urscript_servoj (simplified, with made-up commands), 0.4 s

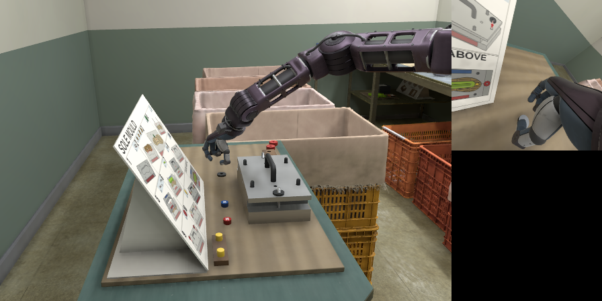R joints 89 35 -123 62 64 -45 85, 651 -290 58, 2 4 -100, 83 -56 -1, 21, tips 14 16 90, 14 63 92, 5 36 62, -8 34 55, -18 33 50. Torso joints 670. Base. Camera 367 758 483, 22 -91 -34, -97 -23 -2
servoj([1.5529, 0.6061, -2.1507, 1.0865, 1.1100, -0.7879, 1.4820])
rq_move(188)
set_thumb([0.014, 0.016, 0.090])
set_index([0.014, 0.063, 0.092])
set_middle([0.005, 0.036, 0.062])
set_ring([-0.008, 0.034, 0.055])
set_little([-0.018, 0.033, 0.050])
set_torso([0.670])
set_base([0.000, 0.000, 0.0000])

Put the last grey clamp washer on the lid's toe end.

servoj([1.4770, 0.6143, -2.1014, 1.0163, 1.0646, -0.8080, 1.4790])
set_middle([0.005, 0.036, 0.061])
set_little([-0.017, 0.033, 0.050])
set_torso([0.669])
set_base([0.000, 0.000, 0.0001])
